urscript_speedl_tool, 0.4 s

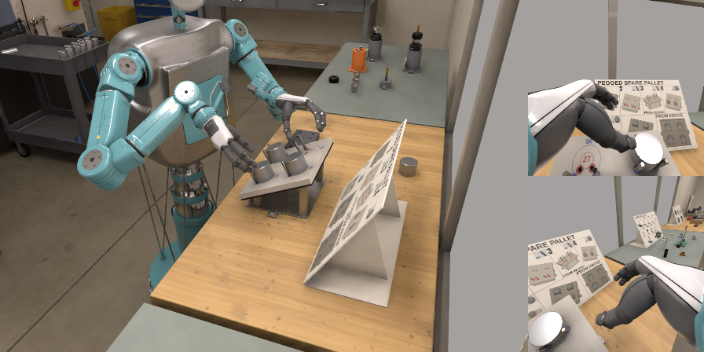R -49 543 953, 71 70 4, 6 0 -100, 72, tips 15 3 124, 21 91 125, 4 91 125. L 98 539 1082, 14 60 -79, -92 38 12, 73, tips 15 -3 124, 21 -91 126, 4 -91 125. Base. Camera 1620, -1 53 85, 100 3 0

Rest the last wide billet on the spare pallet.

speedl(in_tool([0.000, 0.000, 0.000, 0.00, 0.00, 0.00]), a=5) # right
rq_move(63) # right
set_thumb([0.000, 0.000, 0.000]) # right
set_index([0.000, 0.000, 0.000]) # right
set_middle([0.000, 0.000, 0.000]) # right
speedl(in_tool([-0.154, -0.173, -0.025, 0.10, -0.10, -0.40]), a=5) # left
rq_move(61) # left
set_thumb([0.000, 0.000, 0.000]) # left
set_index([0.000, 0.000, 0.000]) # left
set_middle([0.000, 0.000, 0.000]) # left
set_base([0.000, 0.000, 0.000])
